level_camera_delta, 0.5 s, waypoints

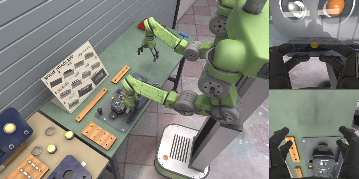R 100 961 1055, -1 100 -1, 83 0 -56, 114, tips 19 -65 147, 18 65 147, -18 65 147, -18 -65 146. L -22 1043 653, 0 100 0, 60 0 80, 24, tips 19 20 130, 18 -20 130, -18 -18 130, -18 19 130. Base. Camera 1094, 0 79 61, 100 0 0

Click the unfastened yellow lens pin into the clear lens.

R501500500500500499501t500499500i500500500m500500500r500500500 L501491500500500500501t500500500i500500500m500499500r500500500 B500500500
